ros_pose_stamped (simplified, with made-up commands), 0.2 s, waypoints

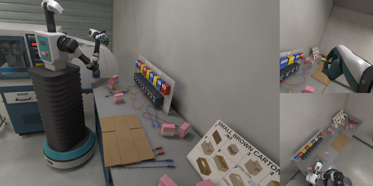R 254 -371 479, -3 -72 -69, -44 -61 66, 0, tips 19 37 105, 19 57 107, 7 43 65, -9 41 58, -20 38 54. Base. Camera -839 -1268 764, 79 39 -47, 49 -87 9
pose: {position: {x: 0.2536, y: -0.3708, z: 0.4788}, orientation: {x: 0.894, y: -0.213, z: 0.077, w: 0.387}}
gripper: {position: 0.0000}
thumb: {thumb_x: 0.0189, thumb_y: 0.0365, thumb_z: 0.1053}
index: {index_x: 0.0186, index_y: 0.0569, index_z: 0.1071}
middle: {middle_x: 0.0068, middle_y: 0.0433, middle_z: 0.0647}
ring: {ring_x: -0.0095, ring_y: 0.0407, ring_z: 0.0578}
little: {little_x: -0.0204, little_y: 0.0381, little_z: 0.0540}
base: {forward: 0.0000, left: 0.0000, turn_left: 0.000}

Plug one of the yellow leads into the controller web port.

pose: {position: {x: 0.2420, y: -0.3859, z: 0.5299}, orientation: {x: 0.864, y: -0.224, z: 0.114, w: 0.437}}
thumb: {thumb_x: 0.0212, thumb_y: 0.0604, thumb_z: 0.0876}
index: {index_x: 0.0242, index_y: 0.0330, index_z: 0.0890}
middle: {middle_x: 0.0068, middle_y: 0.0433, middle_z: 0.0660}
ring: {ring_x: -0.0098, ring_y: 0.0406, ring_z: 0.0582}
little: {little_x: -0.0197, little_y: 0.0382, little_z: 0.0541}
base: {forward: -0.0001, left: -0.0002, turn_left: 0.000}
